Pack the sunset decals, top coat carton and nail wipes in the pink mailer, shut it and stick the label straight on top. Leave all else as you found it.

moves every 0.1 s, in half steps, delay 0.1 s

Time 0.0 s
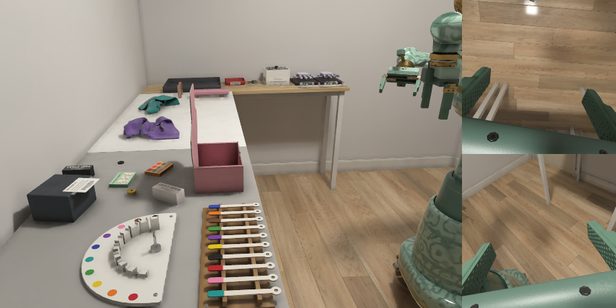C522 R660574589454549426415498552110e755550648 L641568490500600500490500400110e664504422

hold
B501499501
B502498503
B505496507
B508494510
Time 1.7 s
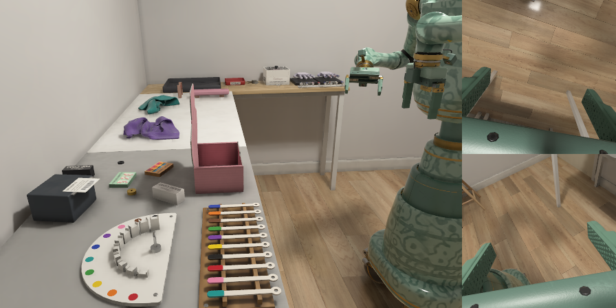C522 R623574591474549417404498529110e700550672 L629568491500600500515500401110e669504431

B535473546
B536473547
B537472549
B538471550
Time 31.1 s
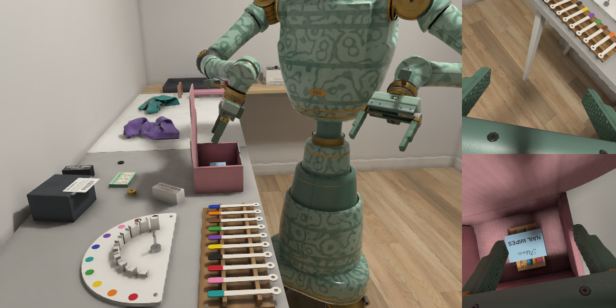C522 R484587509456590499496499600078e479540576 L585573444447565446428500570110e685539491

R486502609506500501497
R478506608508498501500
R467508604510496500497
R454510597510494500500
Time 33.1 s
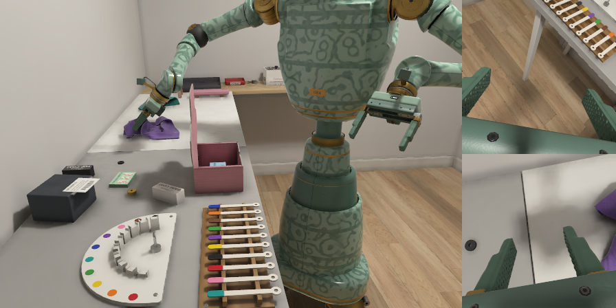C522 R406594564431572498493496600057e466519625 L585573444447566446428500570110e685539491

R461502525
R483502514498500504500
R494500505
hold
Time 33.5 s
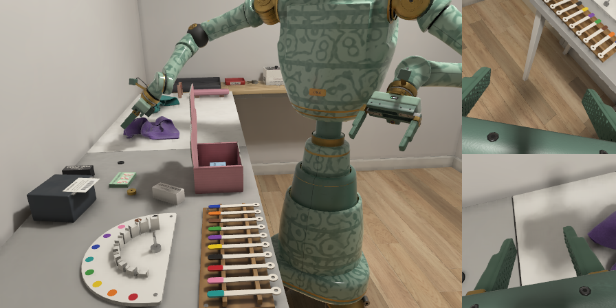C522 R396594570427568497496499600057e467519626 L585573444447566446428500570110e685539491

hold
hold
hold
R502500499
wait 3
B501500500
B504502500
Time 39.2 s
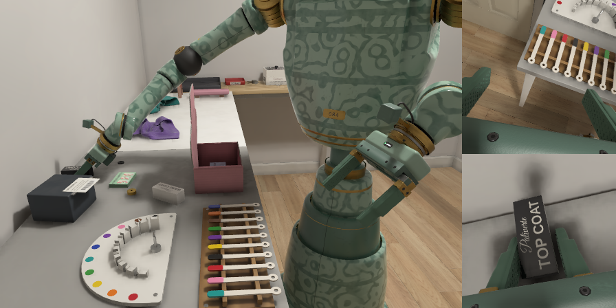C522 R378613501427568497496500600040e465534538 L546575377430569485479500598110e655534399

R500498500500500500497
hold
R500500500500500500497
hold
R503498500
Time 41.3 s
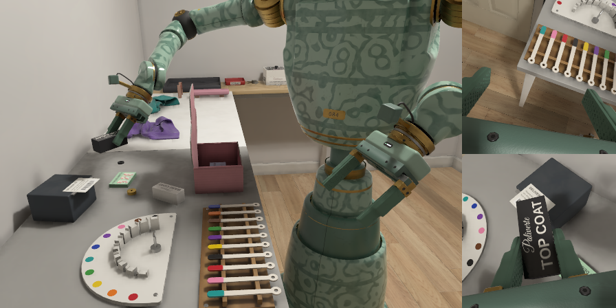C522 R419575469456569443420499560033e462507564 L546575377430569485479500598110e655534399

R556454451494464502500
R538468468496476501500
R519484482
R508494494
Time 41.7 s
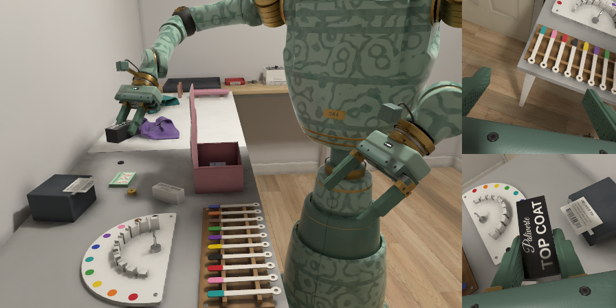C522 R431566459472566430407499537033e462504563 L546575377430569485479500598110e655534399

hold
hold
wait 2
R498498501
R500498503
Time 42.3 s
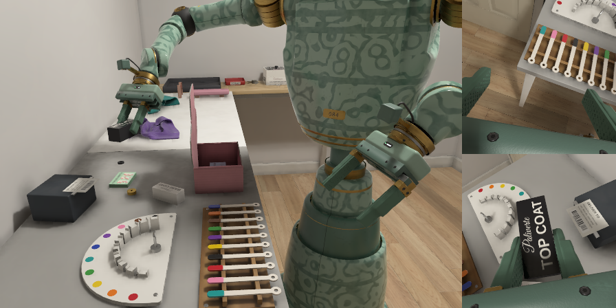C522 R431565458473566430407500536033e462504563 L546575377430569485479500598110e655534399

R500498503
hold
hold
B500500498
B499501491
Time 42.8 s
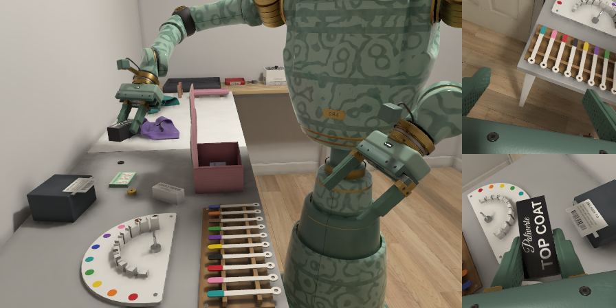C522 R431565458473566430407500536033e462504563 L546575377430569485479500598110e655534399

B498503480
B497505469
B496506459
B495508449
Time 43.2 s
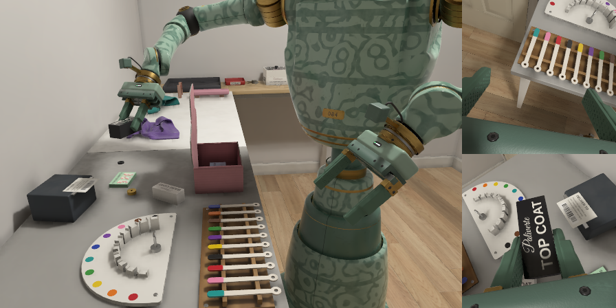C522 R430565466470566431408500540033e466504570 L541575379429569489484500599110e651534396

B494509440
B493510433
B493511428
B492512423
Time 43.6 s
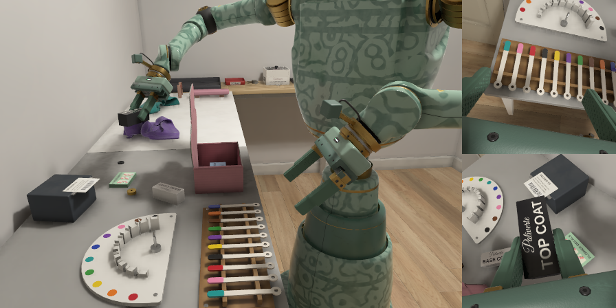C522 R430565493459566437416500555033e482504589 L524575389428569501501500600110e636534387

B492513419
B492513416
B492513416
B492512417
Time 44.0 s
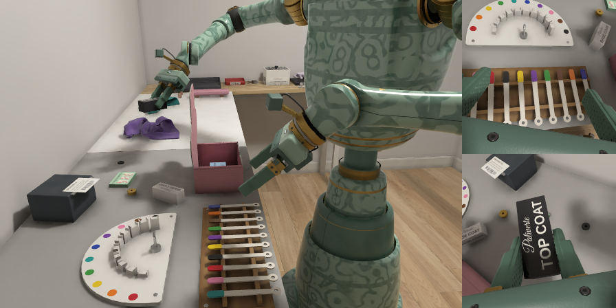C522 R437565529445566448431500572033e510504611 L505575406430569517524500597110e613534379

B492512419
B493512423
B493511428
B494510435
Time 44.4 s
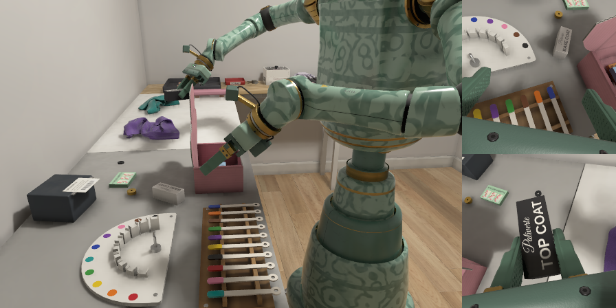C522 R453565563435566462450500587033e542504626 L490575428436569533546500589110e589534376

B494509442
B495508451
B496506460
B497504471
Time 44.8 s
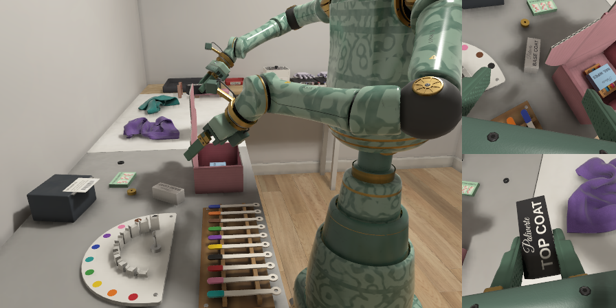C522 R469565585429566474465500594033e568504631 L482575445443569543560500580110e571534378

B498502482
B499501492
hold
hold
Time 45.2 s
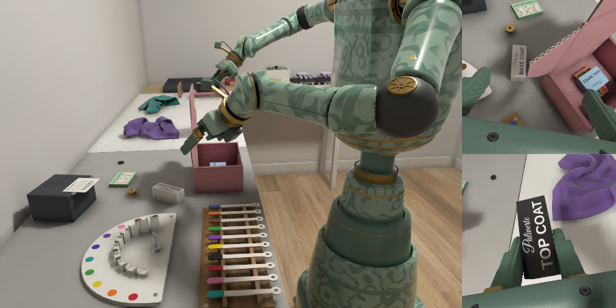C522 R475565593428566478471500596033e577504633 L480575452445569547565500576110e565534379

R502500486500502500500
R504502469
R505504445500506497500
R508506423501510494500
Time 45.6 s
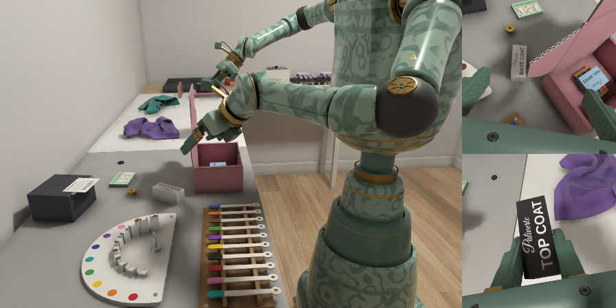C522 R476565588428566479472500596033e575506632 L480575452445569547565500576110e565534379

R510504409501512492500
R511504403501514492500
R515504402501516492500
R518506402502518493500
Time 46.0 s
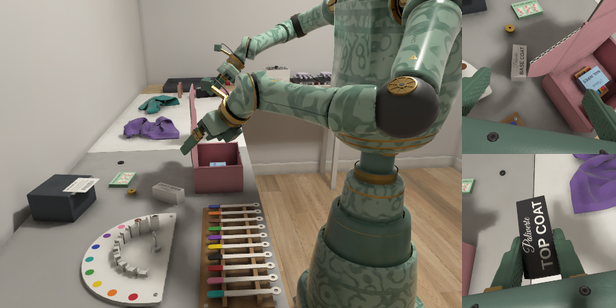C522 R477567572430570485480501598033e568513628 L480575452445569547565500576110e565534379

R522508404504518495500
R525512405505518496500
R528514405504516499500
R526516406504514499500
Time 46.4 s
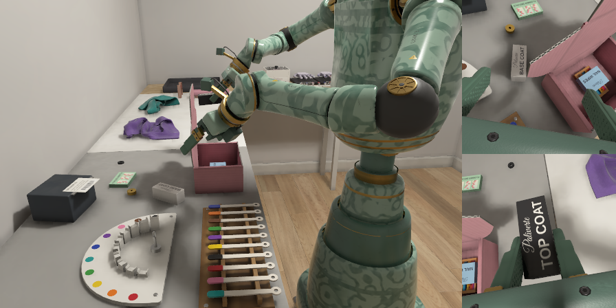C522 R481569552432573495493500600033e556526617 L480575452445569547565500576110e565534379

R526518406504512502500
R523520406502510503500
R519520404504506505500
R515520402502502506500
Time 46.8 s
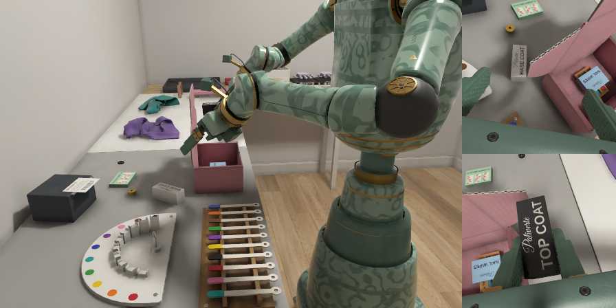C522 R486573532431573503501497600033e547539599 L480575452445569547565500576110e565534379

R507522401499498506500
R499524402496496505500
R492526408496492505500
R486528417495492504500
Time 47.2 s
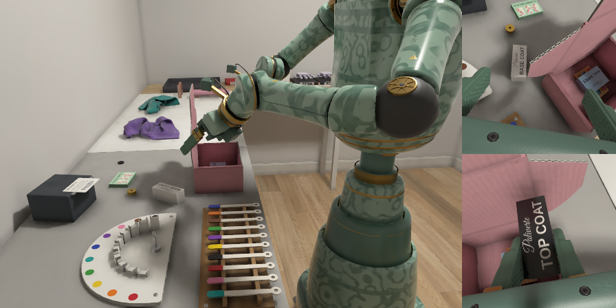C522 R487578512429570503502497600033e543547580 L480575452445569547565500576110e565534379

R486526440495492504500
R489520463
R495512484498496501500
hold
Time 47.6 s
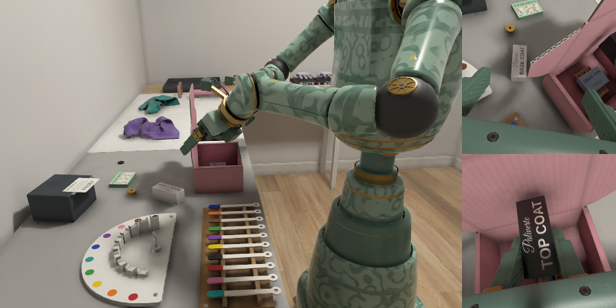C522 R485583498427568499497499600033e540548570 L480575452445569547565500576110e565534379

hold
hold
R500512503498500494500
R500526503499500488500
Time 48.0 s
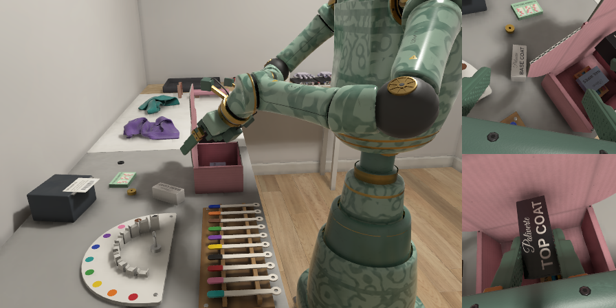C522 R485584497427568498496499600033e540548569 L480575452445569547565500576110e565534379

R500546503501498482500
R498560501501498479500
R498564501502498483500
R501560502501500492500
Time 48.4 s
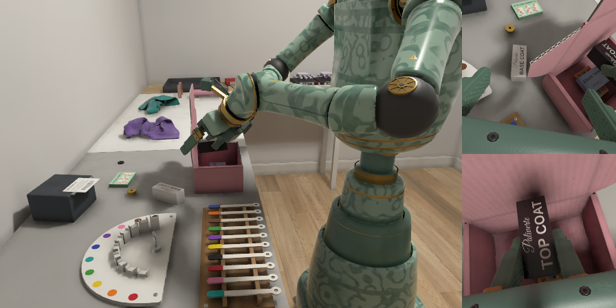C522 R484594498436577497496500600033e540548568 L480575452445569547565500576110e565534379

R504550502
R506540501499500498500
R504526499
R504514499
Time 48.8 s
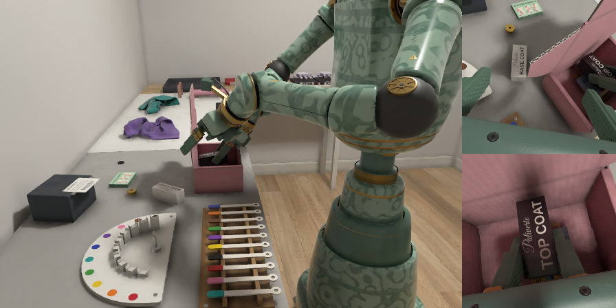C522 R484604498438579497496500600033e541549567 L480575452445569547565500576110e565534379

hold
R503506500500500500511
hold
hold
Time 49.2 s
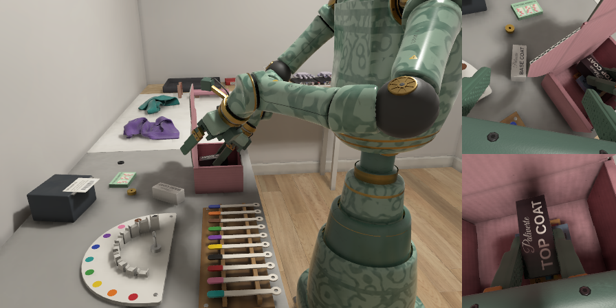C522 R485606498438578497496500600045e542550567 L480575452445569547565500576110e565534379

hold
R500496500
R500488500
R498478501e491490505
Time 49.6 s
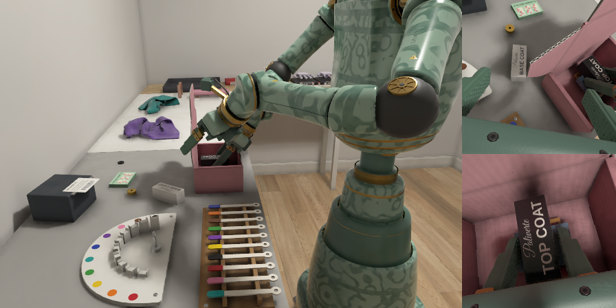C522 R485606498438579497496500600045e541550567 L480575452445569547565500576110e565534379

R498462501
R497446502
R496436508498494501500
R494432518498486504505
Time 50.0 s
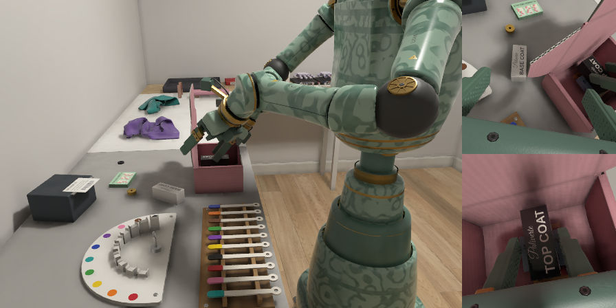C522 R484599498438579497496500600045e540548568 L480575452445569547565500576110e565534379

R491440540496476508500
R492456562493468511507
R495474582494462512500
R498486592496460511507
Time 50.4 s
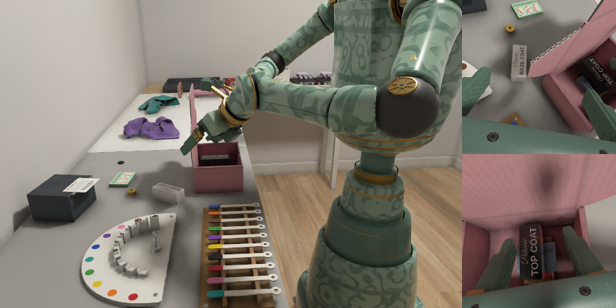C522 R483587506436575485480502598057e539541583 L480575452445569547565500576110e565534379

R500490594499458508500
R500490591501460507505
R496486579501462504500
R491480563501462502500
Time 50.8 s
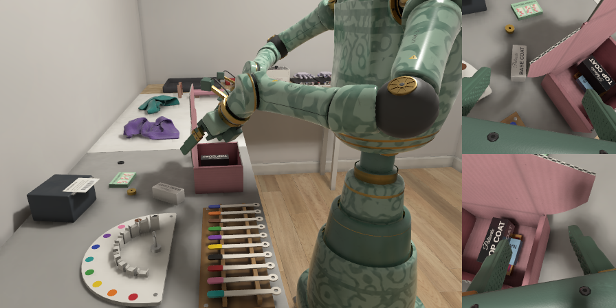C522 R483584527439570464450501586069e548525611 L480575452445569547565500576110e565534379

R479468539503466500500
R474462518500470500500
R476466506500480500500
R481476502498488501500
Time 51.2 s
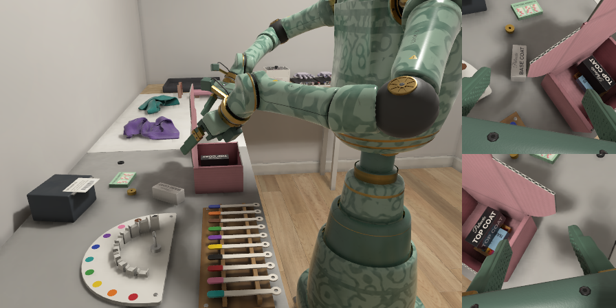C522 R479578534447570452433500574069e548515616 L480575452445569547565500576110e565534379

R493488501
R497494500
hold
R502500499500498500500
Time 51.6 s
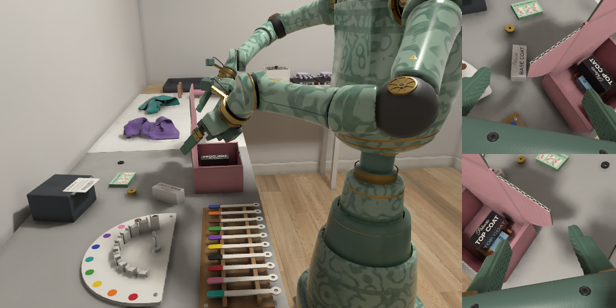C522 R476575534449569449429500570069e546511616 L480575452445569547565500576110e565534379

hold
hold
R494502495 L495504504500500500495
R487504487 L489508511
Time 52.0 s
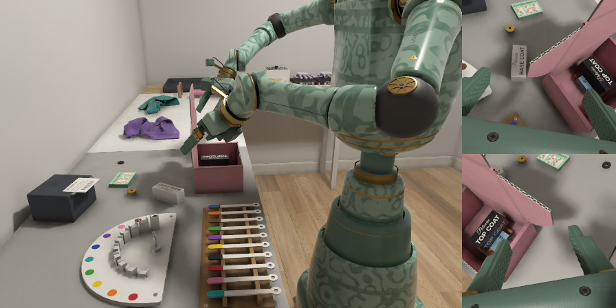C522 R477575534450569448428500570069e546511616 L480575452445569547565500576110e565534379

R477510477 L478516520500498500495
R468516472 L470522526
R465518469 L468522527500498500495
R471514469500502500496 L471518528
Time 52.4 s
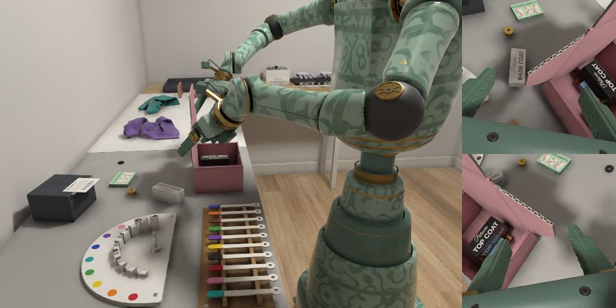C522 R471577529450569448428500570069e540514609 L475579456445570546564500577095e560537385

R479508473 L477512523500498500495
R484504477500500500495 L483506521
R492502481 L491502517500500500495
R498502484500500500495 L498500517
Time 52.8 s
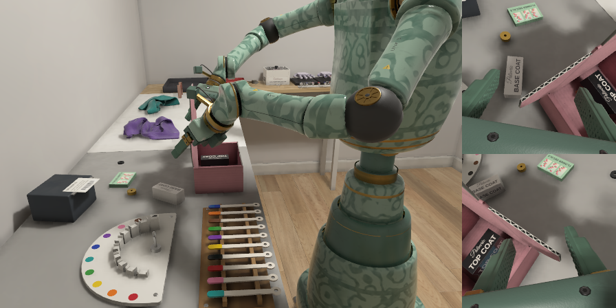C522 R467579524450570449429500570060e537515605 L471582461445570546564500577090e557539389

R506500488 L504500515500500500495
R511498489501502502495 L508500514500498500500
R514500489501504502500 L513500513500496500495
R515500486500506500495 L514498515501494502500
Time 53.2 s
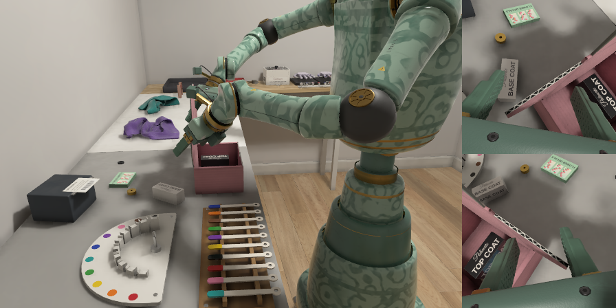C522 R467579521449570449429500570050e536516603 L471582464445570546564500577080e556540391

R513500487500510500500 L513498513500490500495
R512498486500514500495 L511500514500486500500
R512498486500522500500 L509500515500478500495
R510498487498528501495 L511502514500472500500
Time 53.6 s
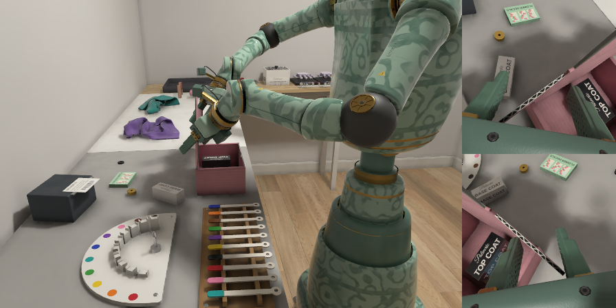C522 R470580519446570453434500575041e537520603 L473582466441570542558500581070e557543393

R507498489498534501500 L509500511500466500495
R505498491500538500495 L505500509502462499500
R504496492500540500500 L502498506502460499495
R502496493500542500495 L501498504500458500500
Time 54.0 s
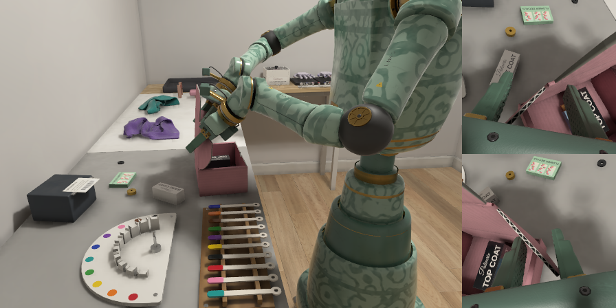C522 R471580517437570466452500588032e538527599 L475582468434570528538500592061e559549399

R501498494501542502500 L501500504500458500495e511538563
R501498494501540502495 L501500504500458500500
R502498496500540500500 L500500503500460500495
R502498496500540500495 L500500503500460500500
